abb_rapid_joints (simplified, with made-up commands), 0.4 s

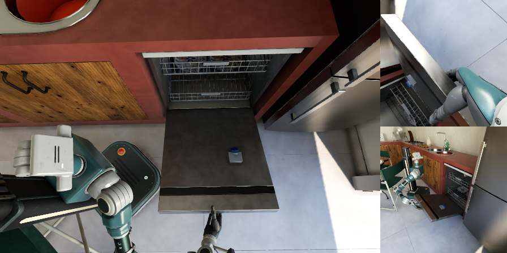R joints -49 36 60 101 101 -70 83, 284 -499 381, 74 66 -14, 15 -36 -92, 96, tips 15 -12 123, 20 106 124, 4 106 125, -13 107 122, -28 104 102. Torso joints 180. Camera 291 -348 1449, 19 21 -96, 69 -72 -2
MoveAbsJ [-49.1,35.5,59.7,100.5,101.1,-70.0,83.5], v10, fine, tool0;
g_MoveTo 96.0;
Set_thumb [15.0,-12.2,123.0];
Set_index [20.4,105.5,124.0];
Set_middle [4.0,106.3,125.3];
Set_ring [-12.5,106.7,121.6];
Set_little [-28.1,104.4,102.2];
Set_torso [179.6];

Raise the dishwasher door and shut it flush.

MoveAbsJ [-48.6,39.2,67.8,109.1,105.4,-75.0,88.4], v300, fine, tool0;
Set_thumb [14.9,-12.0,123.1];
Set_index [21.6,101.2,125.4];
